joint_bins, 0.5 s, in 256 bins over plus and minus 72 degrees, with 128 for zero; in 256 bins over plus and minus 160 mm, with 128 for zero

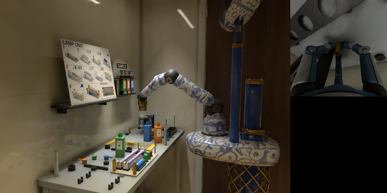R joints -20 50 -42 87 28 54 -58, 580 -101 37, -1 -15 -99, 85 51 -8, 29, tips 0 -22 147, 20 12 147, -20 11 146. Torso joints 527. Base. Camera -34 1514 430, 35 -93 -8, -94 -35 0

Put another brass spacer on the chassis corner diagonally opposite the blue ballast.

128 128 128 128 128 128 128 32 128 134 128 124 125 128 131 126 128 128 128 128 128
